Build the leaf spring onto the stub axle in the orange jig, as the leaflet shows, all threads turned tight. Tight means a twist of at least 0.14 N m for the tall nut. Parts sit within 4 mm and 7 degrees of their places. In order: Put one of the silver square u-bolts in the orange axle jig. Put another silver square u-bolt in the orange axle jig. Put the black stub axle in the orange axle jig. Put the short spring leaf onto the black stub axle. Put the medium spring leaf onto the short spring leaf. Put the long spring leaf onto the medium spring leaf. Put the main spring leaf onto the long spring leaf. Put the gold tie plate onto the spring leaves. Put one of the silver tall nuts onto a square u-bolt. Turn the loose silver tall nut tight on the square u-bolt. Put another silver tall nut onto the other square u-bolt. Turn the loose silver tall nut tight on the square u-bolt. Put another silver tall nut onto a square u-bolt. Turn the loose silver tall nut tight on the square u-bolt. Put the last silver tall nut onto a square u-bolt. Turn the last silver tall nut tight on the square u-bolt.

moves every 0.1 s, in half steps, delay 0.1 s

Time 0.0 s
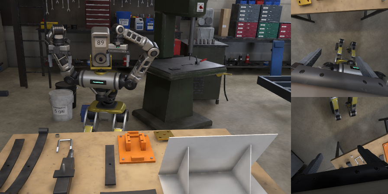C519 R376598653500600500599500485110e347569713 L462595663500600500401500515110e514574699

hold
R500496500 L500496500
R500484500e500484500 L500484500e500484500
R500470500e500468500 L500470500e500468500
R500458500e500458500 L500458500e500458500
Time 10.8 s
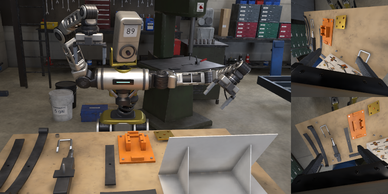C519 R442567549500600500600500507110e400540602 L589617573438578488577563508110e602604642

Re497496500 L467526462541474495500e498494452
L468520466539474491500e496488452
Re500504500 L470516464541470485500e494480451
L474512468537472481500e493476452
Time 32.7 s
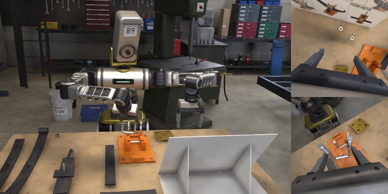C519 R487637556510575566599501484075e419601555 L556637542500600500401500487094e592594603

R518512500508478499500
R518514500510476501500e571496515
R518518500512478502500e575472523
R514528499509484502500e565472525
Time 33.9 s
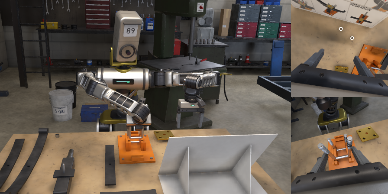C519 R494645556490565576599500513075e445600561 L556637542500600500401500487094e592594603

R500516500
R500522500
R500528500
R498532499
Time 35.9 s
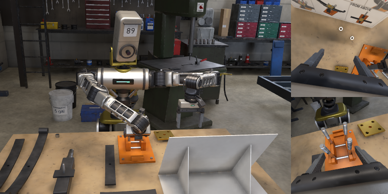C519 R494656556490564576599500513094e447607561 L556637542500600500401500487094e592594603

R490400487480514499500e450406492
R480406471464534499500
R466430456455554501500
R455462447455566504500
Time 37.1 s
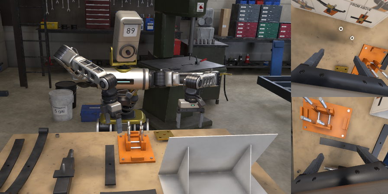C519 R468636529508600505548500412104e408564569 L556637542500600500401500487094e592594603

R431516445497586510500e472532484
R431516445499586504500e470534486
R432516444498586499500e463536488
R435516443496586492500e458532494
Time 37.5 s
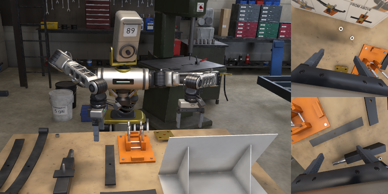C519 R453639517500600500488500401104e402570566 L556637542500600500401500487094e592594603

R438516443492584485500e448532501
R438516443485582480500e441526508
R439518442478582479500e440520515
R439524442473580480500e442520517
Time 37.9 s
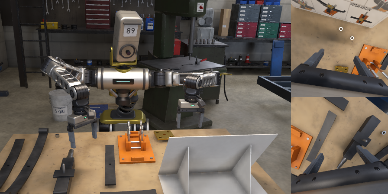C519 R440643505508599492432500427104e392577566 L556637542500600500401500487094e592594603

R441538443470574483500e447530513
R444554448469568487500e455542507
R458562460474552491500e470544501
R477556478483530496500
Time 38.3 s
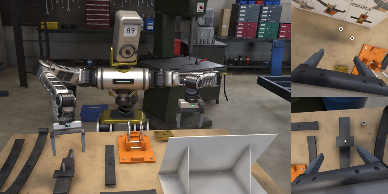C519 R427651493509594466404500474104e381583568 L556637542500600500401500487094e592594603

R491540492493512499500
R497518497
hold
R500500500
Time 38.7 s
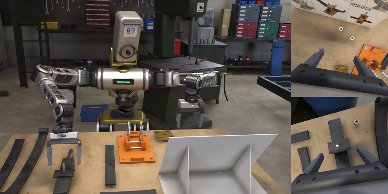C519 R424660490505591458401500487104e379588568 L556637542500600500401500487094e592594603

hold
R503514500500500500492
R503536500e498526493
R500558500e496540492
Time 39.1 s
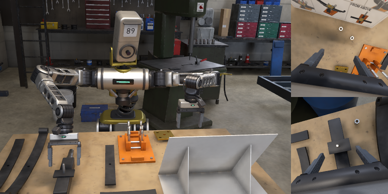C519 R424661490505591458401500487096e380588567 L556637542500600500401500487094e592594603

R497568500
R500562500
R503548500
R500530500
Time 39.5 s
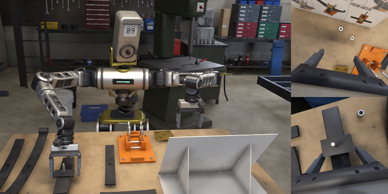C519 R424674490505591458401500487096e380596565 L556637542500600500401500487094e592594603

hold
R500502500
hold
R502500501498500499460
R500500500500500500460
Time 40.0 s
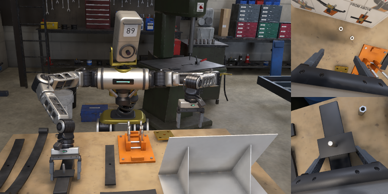C519 R424677490505591458401500487096e381598565 L556637542500600500401500487094e592594603

R500500500500502500460
R500500500500500500460
R500500500500500500490
R500500500500500500490
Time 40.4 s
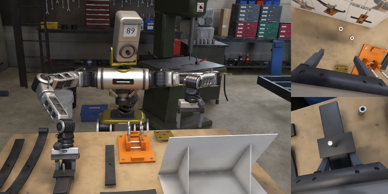C519 R424677490505591458401500487050e380598565 L556637542500600500401500487094e592594603

R500500500500500500490
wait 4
R500478503500496500500
R503458505500490500500
R505442512500472500500
R512436517496456499500
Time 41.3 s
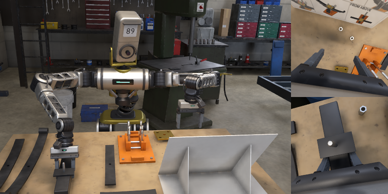C519 R423675491507591460402500482050e379597566 L556637541500600500401500487094e592594603

R511440527496444499500
R510456532496440499500
R510468532496438499500
R509480533498438499500
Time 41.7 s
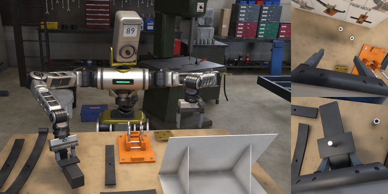C519 R426667497524591466418500442050e372596571 L556637541500600500401500487094e592594603

R509482533498440499500
R507482532497440500500
R507484535497438500500
R507484535498438499500e500508500 Le502500501
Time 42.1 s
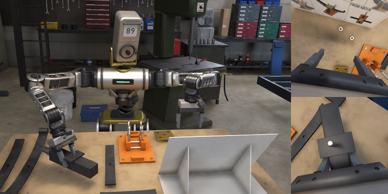C519 R427667504537591481454500411050e368600573 L556637541500600500401500487094e592594603

R505486535498440499500e500502500
R505486535498440499500
R503486537498438499500
R505486535498438499500
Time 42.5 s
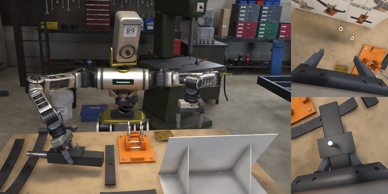C519 R428667512542591500499500400050e368602573 L556637541500600500401500487094e592594603

R502486535500438500500
R502486535500438500500
R502486535498438499500
R502488535498440499500
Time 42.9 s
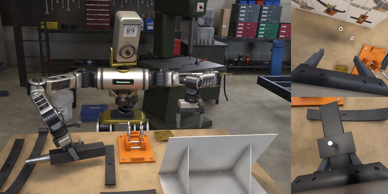C519 R428666519537591519545500411050e371604570 L556637541500600500401500487094e592594603

R499490536500440500500e517498486
R497490534500440500500e519494487 Le502500501
R498492530500444500500e516492490
R498496527500452500500e513502490
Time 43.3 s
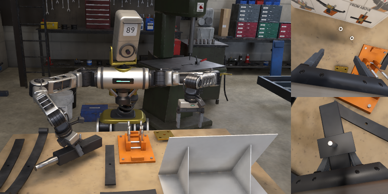C519 R428666526525591533580500440050e375604568 L556637541500600500401500487094e592594603

R499496517500464500500e511498493
R497502513501476498500e508502494
Re505498497
Le500502500
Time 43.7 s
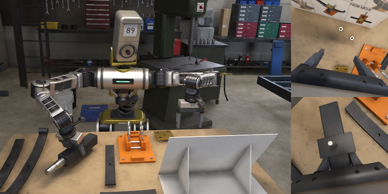C519 R428669530516591539592500462050e377605566 L556637541500600500401500487094e592594603

R500488500
R502486501500500500500
hold
R501498498
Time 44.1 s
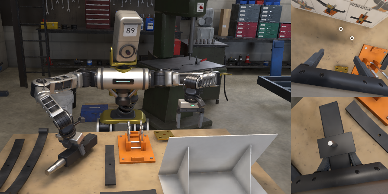C519 R428669530517591538592500461050e377604566 L556637541500600500401500487094e592594603

R500506500
R500514500
R500514500
R500512500
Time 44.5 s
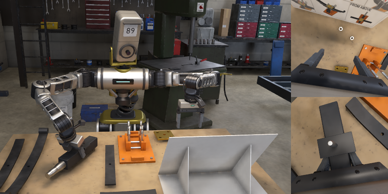C519 R428673530517591538592500461050e378606566 L556637541500600500401500487094e592594603

R500508500
R500502500
R500498500
R500496500
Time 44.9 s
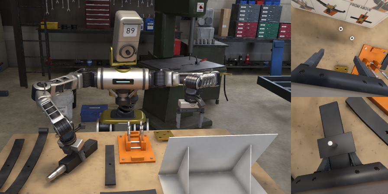C519 R428677530517591538592500461050e378608566 L556637541500600500401500487094e592594603

hold
hold
R500488500500500500500
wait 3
R500498500500500500540
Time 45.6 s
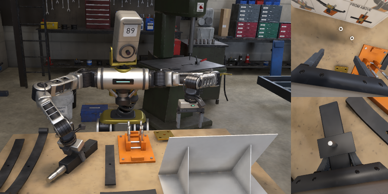C519 R428677530516590539592500461050e378608565 L556637541500600500401500487094e592594603

R500498500500500500540
R500498500500500500540
R499504502500500500513
hold
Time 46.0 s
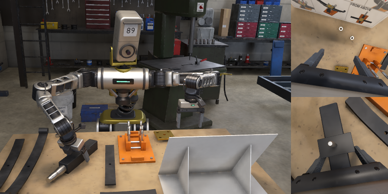C519 R428676530517591539592500461095e379608565 L556637542500600500401500487094e592594603

hold
R499494502 L490502499500502500478
R499474502499500502500 L465506492500504500500
R500446500 L436508486500508500500
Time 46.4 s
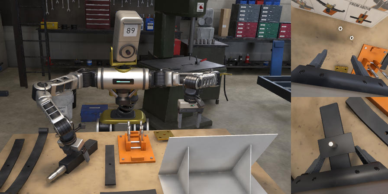C519 R428676530517591539592500461095e378608565 L555638541500600500401500487072e592594603

R500416500 L410512483500512500500
R496396499500510500500 L395516483500514500500
R484394497496532502500 L385518482500514500500
R473410495495556503476e454456540 L381518484500514500500e437490435
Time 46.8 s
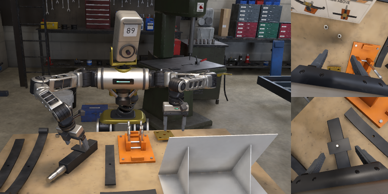C519 R427657530518591537590500456095e376601567 L536641538500600500400500496072e585593592

R464442493493572505500 L381520487500516500500e432490438
R458474491494582508500 L383518491499516502500
R455496491494586510500 L382520495499514502500
R456506490494586510500 L382518498500514500500
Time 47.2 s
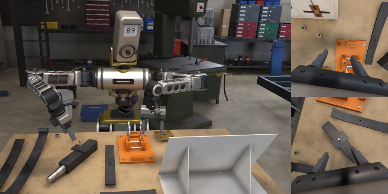C519 R419647528529594518554500416071e365595577 L510645535500600500400500507072e571592579

R459510490497584510500 L382518504500516500500
R465512486499586510500 L383518509499516502500
R470512483501586511500e486494520 L384520518499516502500
R477512481501586511500e495484512 L386520525500516500500
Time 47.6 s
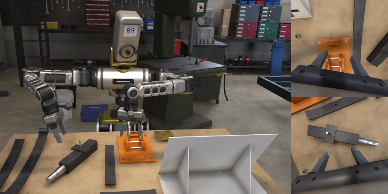C519 R411649526526596498494500400071e357595586 L485649536500600500402500518072e552593569

R485512480504586511500e504486498 L387520533500516500500e410502483
R492512478507586511500e512492486 L389520543499514502500
R501512474508586509500e522488474 L392518548499514502500
R507512472508586509500e531484466 L395520548502514501500
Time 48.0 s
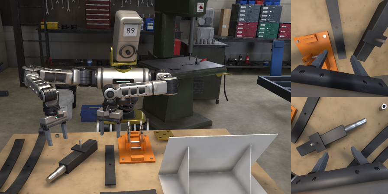C519 R409652521514598489437500423071e358593586 L461653544501600500404501529072e532594564

R516512472509586508500e539484460 L402522546502514501500
R522512471509586505500e546488455 L416524539499512502500
R527514471510586503500e551488454 L440524528499508502500
R530514470512584502500 L462520518
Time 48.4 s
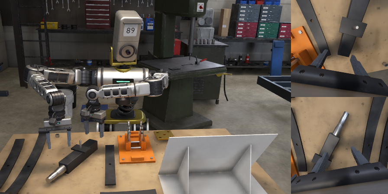C519 R412654515502600491403500475071e365590578 L442658553500600500408500538072e514597565

R530516470511580499500 L484512507500502500500
R526518475510570498500
R518520481507552498500
R513518487503534500500
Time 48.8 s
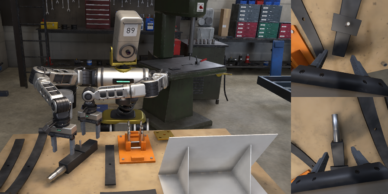C519 R418658509500600499404500529071e376590569 L438660555500600500408500539072e509599566

hold
R501502498500504500500
hold
hold
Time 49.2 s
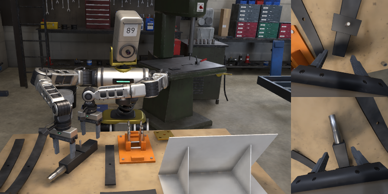C519 R419660508500600500408500540071e379591567 L438660555500600500408500539072e509599566

R502522501500498500492 L500520500500500500492
R502544501 L502542501
R500558500 L499556502
R500556500 L500558500
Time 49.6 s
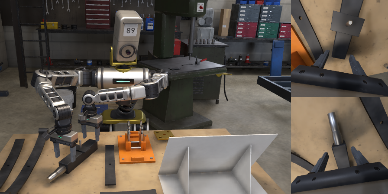C519 R419666509500600500408500539071e379593566 L438666555500600500408500539064e509601566

R500546500 L500548500
R500532500 L500532500
R500516500 L500516500
hold
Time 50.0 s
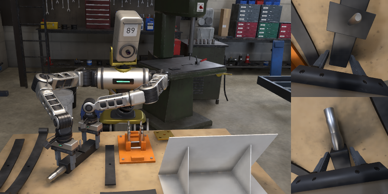C519 R419675509500600500408500539063e380597565 L438675555500600500408500539064e508606566

hold
R500500500500500500460 L500500500500500500460
R500500500500500500460 L500500500500500500460
R500500500500500500490 L500500500500500500460
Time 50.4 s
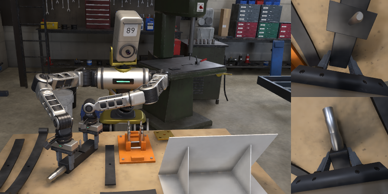C519 R419675509500600500408500539050e380598565 L438675555500600500408500539050e508606566

R500500500500500500490 L500500500500500500490
R500500500500500500490 L500500500500500500490
L500500500500500500490
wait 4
R500480500 L500480500
R503458500e498476506 L500458500
R507428501498498499500e499462507 L503430503499498502500
R516406506497496500500 L511408509499496502500
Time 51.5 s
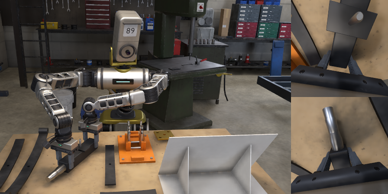C519 R419672509500600501408500539050e380596565 L438672555501600501408500539050e509605565

R532400508497494500500 L521402515499494502500
R548404514497490500500 L533408520499490502500
R566418521498486499500 L544420529500488500500
R580428525498484499500 L554430535500486500500
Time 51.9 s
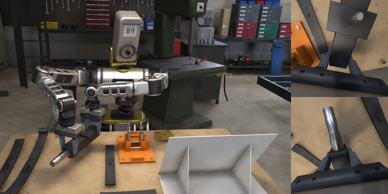C519 R425654510500600500406500535050e381587567 L442654557500600500406500535050e514595565

R591442531500482500500 L562444538502482501500
R600452534499480502500 L566454542502482501500
R601456535498480499500 L569458542500482500500
R601458535498480499500e560472490 L568458541501482498500
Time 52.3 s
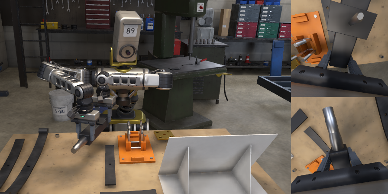C519 R444642516500600500403500523050e390581564 L455642565499600499403500522050e527588566

R600458536498480499500e566470493 L568458541503480500500
R601458538497480500500 L568460541503480500500
R601456538497480500500 L568460541503480500500e565474523
R601458538497478500500 L566460539503480500500e565476525
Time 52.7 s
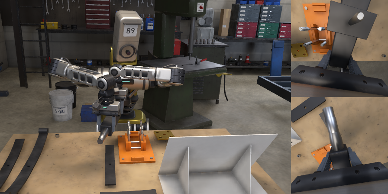C519 R465635524500600501400500508050e404576562 L469634574500600499400500508050e541582568

R603464539497478500500 L567466538503480500500e567482529
R603476539497480500500 L569478536501482498500e567490529
R587502536497482500500 L560504531503484500500e558504525
R566526527497486497500 L545528524503488500500e543516515
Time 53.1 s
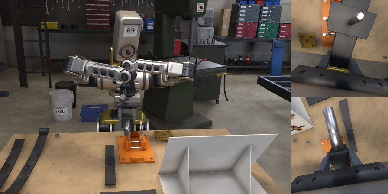C519 R487629532499600501400500493050e422574563 L484628582500600499400499493050e555578575

R537538515498492499500 L524538512503494500500e526524503
R513532506 L507534504503498500500e510518498
R502516501 L499520502
R499502502
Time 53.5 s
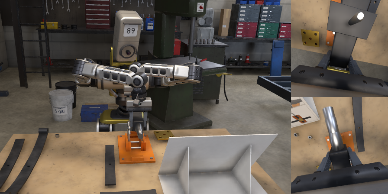C519 R497636536500600501401500487050e430578562 L490636585500600499401500487050e562582576

hold
hold
R497500500496498499500 L497502500
R497504500 L497508500500500500500
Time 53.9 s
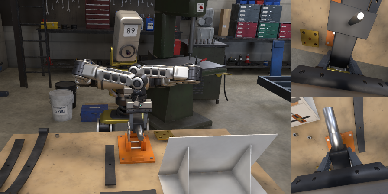C519 R497637536500600501401500487050e430578562 L490637585500600499401500487050e562582576

R497510500 L497512500
R497514500 L498514499
R498518499 L498518499
R498522499 L500522497
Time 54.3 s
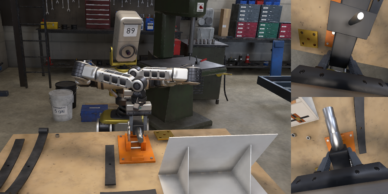C519 R497641536500600500401500487050e429579561 L490640585500600499401500487050e561584575

R498528499 L498528499
R499534502 L498532499
R499532502 L499532502
R499526502 L499526502
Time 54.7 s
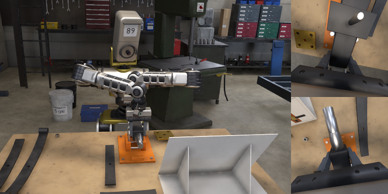C519 R497648535500600500401500487050e429582560 L490648585500600499401500487050e561587574

R499520502 L500520500
R499518502 L500518500
R499520502 L499520502
R497526503 L497526503
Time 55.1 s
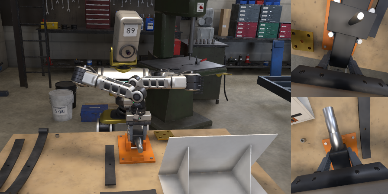C519 R497652535500600499401500487050e430585559 L490652585500600498401500486050e561591573

R497540503 L500534503e495520496
R497552503 L502544504e497524495
R497564503 L503550503508504496500e494526492
R497532497 L500528497e494516495
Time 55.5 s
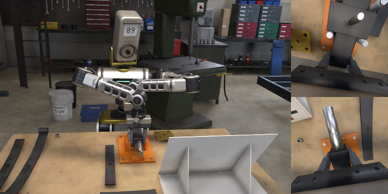C519 R497659536500600499401500487049e430587559 L490660586500600499401500487050e560593572

R497512503 L499512502e497508497
R499514504 L500514503e497508497
R498518499 L500516497e497510497
R500514500 L500514500e498506499
